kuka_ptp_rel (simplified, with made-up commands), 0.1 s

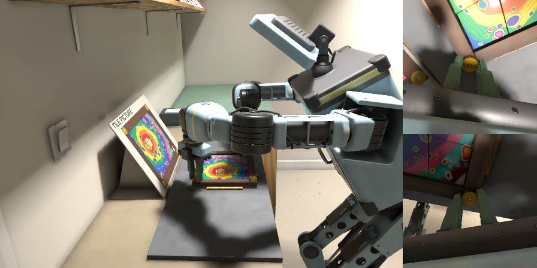R joints 110 36 -79 131 88 -99 68, 359 -117 56, 0 0 -100, 46 -89 0, 24. L joints 128 28 -101 90 -82 83 -68, 549 133 55, 0 0 -100, -78 62 0, 24. Torso joints 376. Base. Camera 410 1130 558, 11 -94 -33, -99 -9 -5

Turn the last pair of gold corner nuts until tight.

R: PTP_REL {A1 0.25, A2 0.00, A3 -0.07, A4 -0.02, A5 0.16, A6 0.06, A7 11.92}
R: GRIP(12.2)
L: PTP_REL {A1 0.40, A2 0.10, A3 -0.38, A4 0.19, A5 0.24, A6 -0.41, A7 -11.84}
L: GRIP(12.2)
